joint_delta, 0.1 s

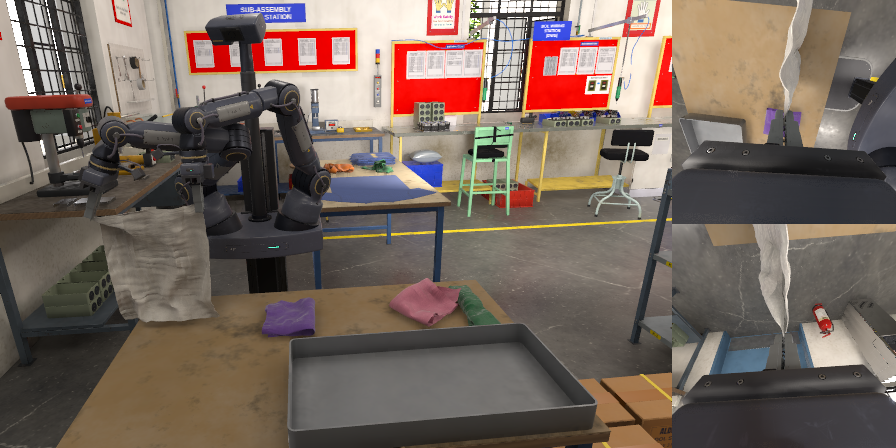R joints -44 73 -121 94 -129 -77 26, 450 -386 352, 7 -41 -91, 100 3 6, 2. L joints -48 45 -6 67 -13 80 -43, 449 -108 352, 7 0 -100, -100 -1 -7, 2. Torso joints 579. Base. Camera 1581 164 665, -95 7 -32, 9 100 -3

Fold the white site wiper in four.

R500500500499500499500498 L500500500499500501499498 B500500500
